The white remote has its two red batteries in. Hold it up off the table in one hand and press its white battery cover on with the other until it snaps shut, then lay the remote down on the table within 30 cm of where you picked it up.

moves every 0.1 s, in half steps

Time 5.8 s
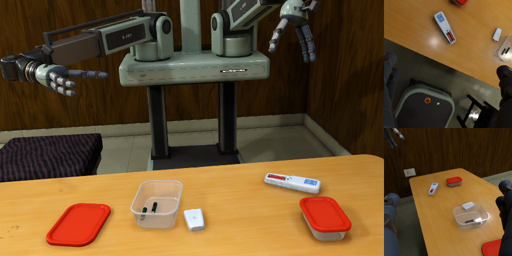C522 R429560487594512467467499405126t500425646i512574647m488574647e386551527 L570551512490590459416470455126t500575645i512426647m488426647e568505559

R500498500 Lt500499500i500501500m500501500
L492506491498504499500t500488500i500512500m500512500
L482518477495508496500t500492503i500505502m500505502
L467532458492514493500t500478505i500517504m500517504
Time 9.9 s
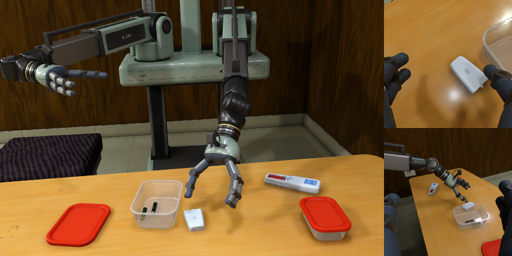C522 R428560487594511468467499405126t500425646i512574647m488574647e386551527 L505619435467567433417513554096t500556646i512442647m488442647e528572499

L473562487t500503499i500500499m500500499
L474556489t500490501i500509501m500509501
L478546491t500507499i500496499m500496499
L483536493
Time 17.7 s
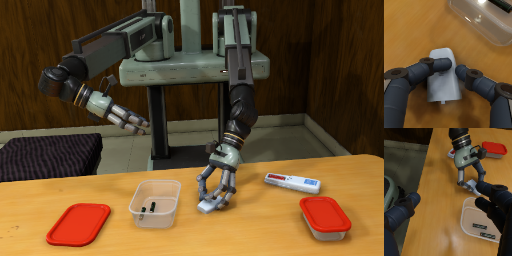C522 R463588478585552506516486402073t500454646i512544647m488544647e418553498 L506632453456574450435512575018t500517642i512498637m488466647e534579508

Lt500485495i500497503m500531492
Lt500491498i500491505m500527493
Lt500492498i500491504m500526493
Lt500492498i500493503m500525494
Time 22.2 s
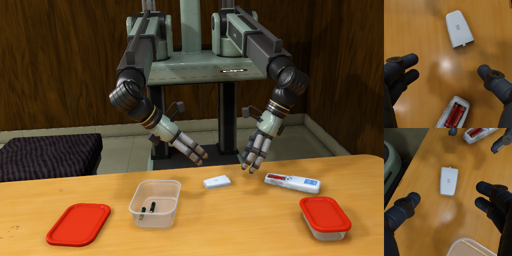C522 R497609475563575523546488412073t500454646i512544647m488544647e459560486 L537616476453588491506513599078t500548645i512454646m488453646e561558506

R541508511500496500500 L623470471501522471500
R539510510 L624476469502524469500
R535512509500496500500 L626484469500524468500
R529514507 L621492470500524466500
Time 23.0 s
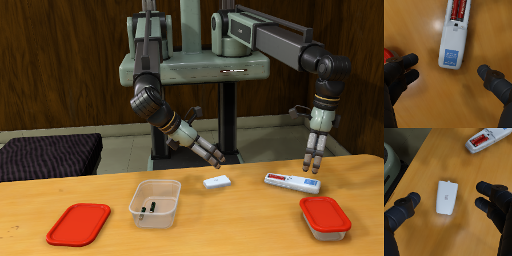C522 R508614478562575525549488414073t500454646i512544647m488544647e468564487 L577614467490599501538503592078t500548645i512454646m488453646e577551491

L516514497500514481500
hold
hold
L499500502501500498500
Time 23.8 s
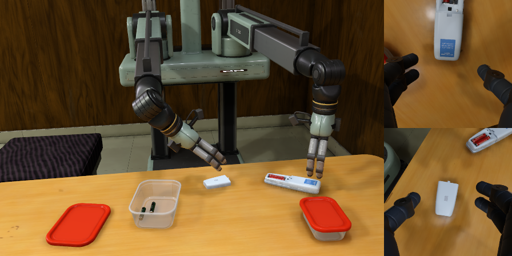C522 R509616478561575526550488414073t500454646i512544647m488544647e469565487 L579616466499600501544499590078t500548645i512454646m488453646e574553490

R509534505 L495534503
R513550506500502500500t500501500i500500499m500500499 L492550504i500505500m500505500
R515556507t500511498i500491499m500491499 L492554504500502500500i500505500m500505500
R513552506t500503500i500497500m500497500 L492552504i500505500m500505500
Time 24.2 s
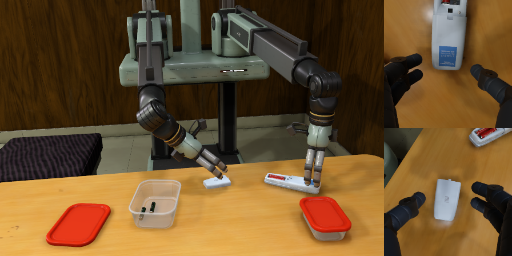C522 R511624479562575525549488414055t500464645i512536646m488536646e470572487 L578625467499600502545499590063t500539645i512459646m488459646e573559490

R513548506t500516497i500487499m500487499 L492546504m500505500
R509538505t500501500i500499500m500499500 L492538504t500492500i500505500m500505500
R507530504t500498500i500501500m500501500 L494530504t500499500i500501500m500501500
R503518503 Lm500501500
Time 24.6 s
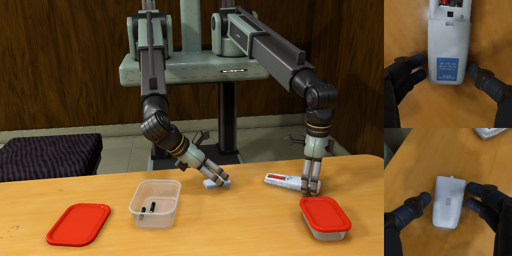C522 R512631480562575525549488414047t500468645i512532646m488532646e472578488 L577632468499600502545499589055t500535645i512463646m488463646e572566491

L499506502
Lt500502500
Rt500498500
L500498500
Rt500505500i500494500m500494500 Lt500494500i500506500m500506500
R500498500t500503500i500497500m500497500 Lt500488500i500512500m500512500
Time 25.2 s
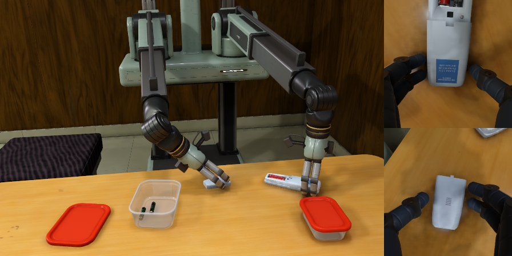C522 R512632480562575525549488414049t500466645i512533646m488533646e472579488 L577632468499600502545499589057t500537645i512463646m488464646e572566491

Rt500517496i500487497m500487497 Lt500488500i500512500m500512500
Rt500532488i500476493m500476493 Lt500493500i500508500m500507500
Rt500541479i500467487m500467487 Lt500486495i500511497m500510497
Rt500534482i500475490m500466487 Lt500470487i500523492m500522492
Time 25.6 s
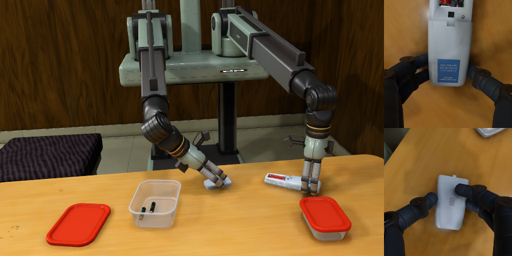C522 R512632480562575525549488414024t500480642i512511641m488532646e472579488 L577632468499600502545499589044t500531646i512469647m488470647e572566491

Rt500531484i500484494m500457483 Lt500459478i500532487m500531487
Rt500524488i500496500 Lt500460480m500531489
Rt500521491i500502503m500457485 Lt500459479i500534487m500532488
Rt500518493i500505504m500461487
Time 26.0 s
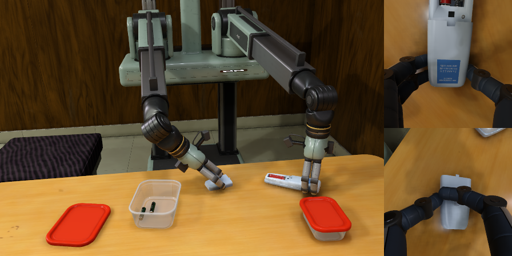C522 R512632480562575525549488414015t500485641i512498636m488536647e472579488 L577632468499600502545499589041t500529644i512470646m488471646e572566491

Rt500515495i500506504m500464489
Rt500512496i500507504m500467491
Rt500508497i500505502m500476494
R500496500t500504498i500499499m500493499
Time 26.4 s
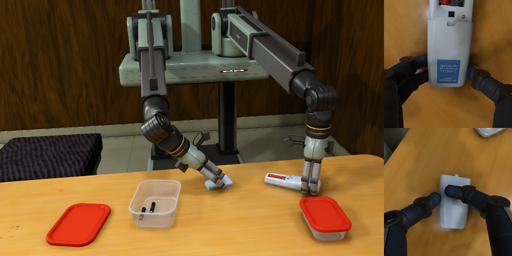C522 R513632479562575525549488414020t500482643i512505641m488534648e472579488 L577632468499600502545499589041t500529644i512470646m488471646e572566491

R500494500t500501499m500502500
R502492492t500499499i500499498m500505500
R505494485t500497500i500503500m500506500
R505498485t500486501i500522505m500509499
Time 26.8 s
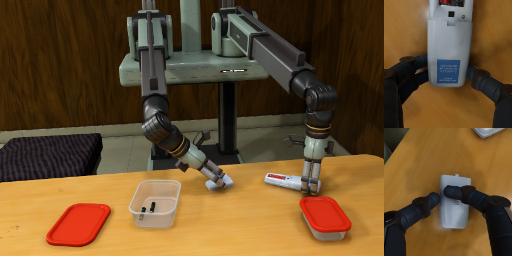C522 R513631478562575525549488414023t500481643i512504639m488539648e472579487 L577632468499600502545499589041t500529644i512470646m488471646e572566491

R502502492t500485502i500526507m500507499
Ri500524506m500500499
Ri500515503m500494499
Rt500497501i500508501m500490500
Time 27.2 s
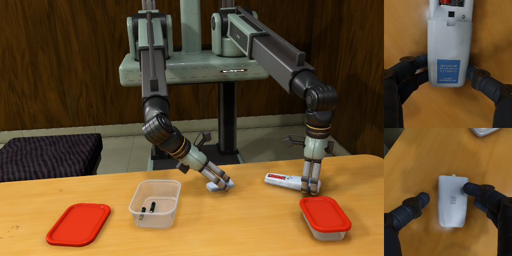C522 R513631477562575525549488414052t500467644i512529646m488542647e473579486 L577632468499600502545499589041t500529644i512470646m488471646e572566491

R500498500m500492500
hold
Rt500506501i500495501m500495500
Rt500512500i500490500m500488500
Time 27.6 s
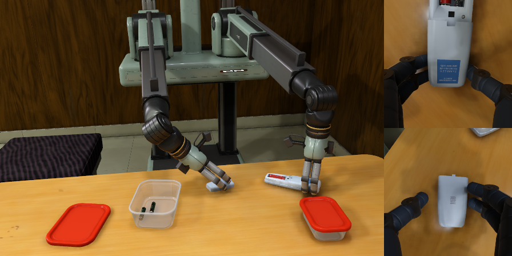C522 R513631477562575525549488414050t500466645i512532646m488534647e473579486 L577632468499600502545499589041t500529644i512470646m488471646e572566491

Rt500511500i500490500m500488500
Rt500510497i500492498m500491498
Rt500523491i500483495m500481494
Rt500536481i500474489m500470488
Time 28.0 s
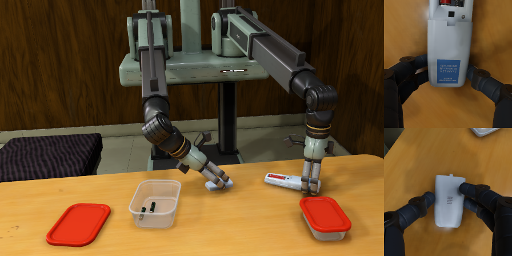C522 R513631477562575525549488414032t500476645i512520645m488529647e473579486 L577632468499600502545499589041t500529644i512470646m488471646e572566491

Rm500468487
Rt500530485i500485494m500463486
Rt500521491i500497501m500465489
Rt500516494i500504504m500466490
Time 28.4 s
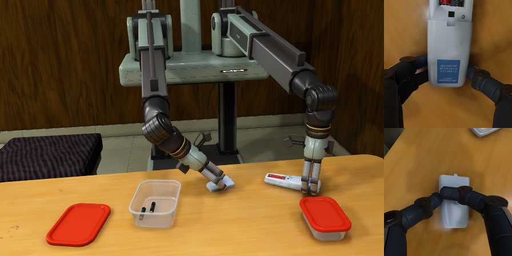C522 R513631477562575525549488414015t500484641i512498637m488535647e473579486 L577632468499600502545499589041t500529644i512470646m488471646e572566491

Rt500512496i500507504m500468491
Rt500509498i500508504m500472493
R500496500t500504500i500510504m500477495 L499494502
R500484500t500503499i500509503m500480495 L495478503497498501500
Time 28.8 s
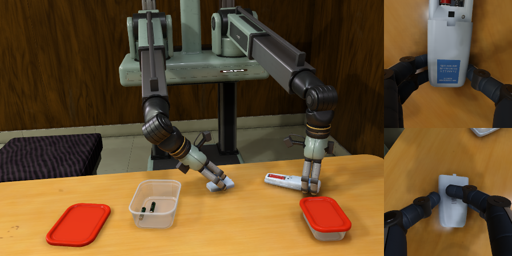C522 R513631477562575525549488414022t500480644i512507642m488533648e473579486 L577632468499600502545499589041t500529644i512470646m488471646e572566491

R499466502t500503499i500509503m500483496 L490458505497494503500
R497446503496502501500t500503499i500508502m500487497 L480440510489484507500
R495432503489502501500 L470434515484472510500
R492416504484504503500t500509497i500501500m500484496 L457438524481464513500
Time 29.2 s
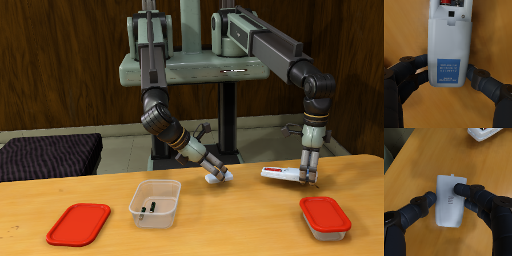C522 R513624477562575523549486414030t500476646i512516645m488529647e472572488 L574624469496600496537505593041t500529644i512470646m488471646e571559496

R490404505478504503500t500512496i500497499m500483496 L446444529479462514500
R489398507475504505500t500515495i500494498m500482495 L438452530478462516500
R487396506473504504500m500481495 L433460533478462516500
R488398505471506505500 L431466532478462516500
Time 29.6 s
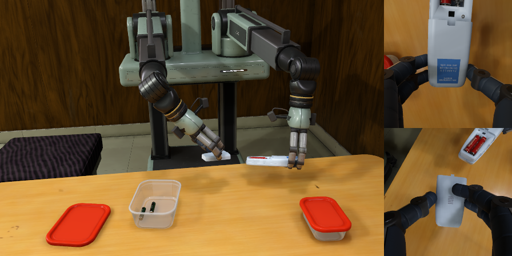C522 R511607478560579511547476415027t500477645i512512643m488529647e471556496 L564616473490598481514520597041t500529644i512470646m488471646e565553509

R490404505469506505500t500513496i500499500m500483496 L431470532478460516500
R495422503468506507500t500511496i500501501m500484496 L433474531478460516500
R501444498467506506500t500510497i500502501 L436476528478462516500
R508476494469506505500t500509497i500503501m500485496 L446480523478462516500
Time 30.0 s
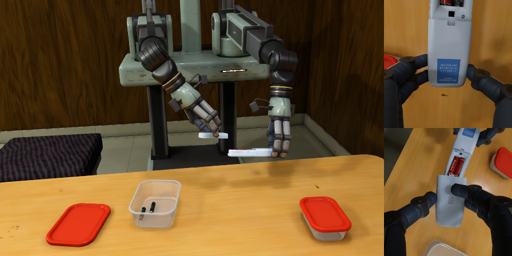C522 R510593478557582493545461420026t500477645i512512644m488529647e472543507 L552611478488593466488533594041t500529644i512470646m488471646e556551524

R515502492475504505500t500508498i500503501m500486497 L455480517479466514500
R513510494484502503500t500507498 L472486510486476510500
R508508496t500508498m500485497
Rm500485496
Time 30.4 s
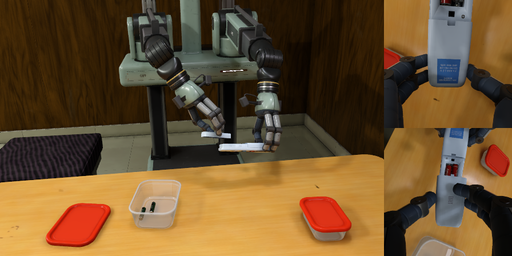C522 R512594476555581482545453424028t500476646i512515644m488529647e474543512 L546609480488589455471540587041t500529644i512470646m488471646e551551532

L498498499
hold
Rm500487497
hold
R496506499499500496500
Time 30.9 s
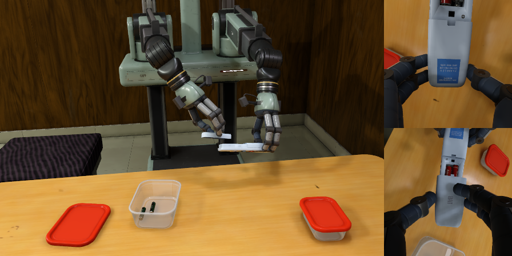C522 R512594476555581482545453424028t500476646i512515644m488529647e474543512 L546609480488589455471540587041t500529644i512470646m488471646e551551532

R492518493496502486500t500508497i500501500
R492526491497502484500
R501524492t500508498
R515518499t500510497i500499500m500485496
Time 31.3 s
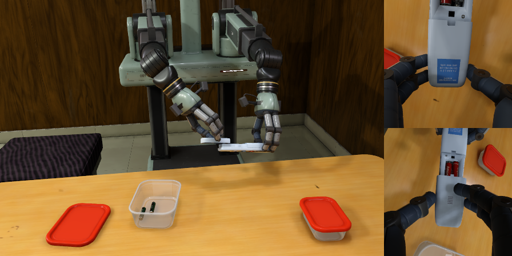C522 R511598475561577481540449424029t500476645i512515644m488529647e471549512 L546609480488589455471540587041t500529644i512470646m488471646e551551532

R528510505t500513496i500497499m500483496
R537506508
R541504511
R539504510t500512496m500484496
